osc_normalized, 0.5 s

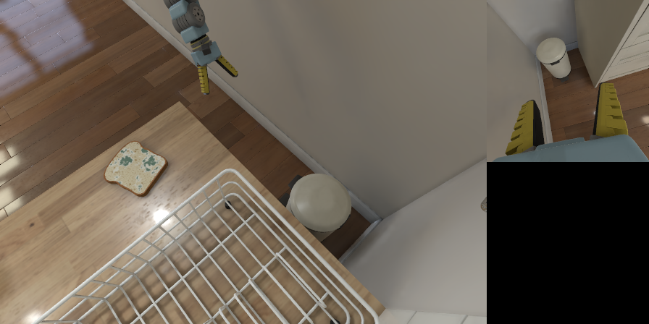R 466 41 725, 63 -5 -77, -8 -100 0, 92. Base. Camera 1012 -338 1467, -34 28 -90, 68 73 -3

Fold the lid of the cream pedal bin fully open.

[0.000, 0.000, 0.000, 0.000, 0.000, 0.000, -1.00, 0.823, -0.023, 0.110]
